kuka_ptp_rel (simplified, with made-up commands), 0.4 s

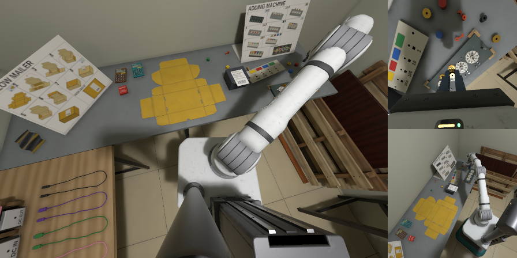R joints 46 59 52 0 70 -16, 563 -512 116, 0 1 -100, -49 -87 -1, 11. Torso joints 491. Base. Camera -20 149 696, 36 -1 -93, -1 -100 0

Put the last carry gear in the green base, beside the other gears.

PTP_REL {A1 1.89, A2 6.44, A3 -7.53, A4 0.07, A5 0.69, A6 -3.22}
GRIP(0.0)
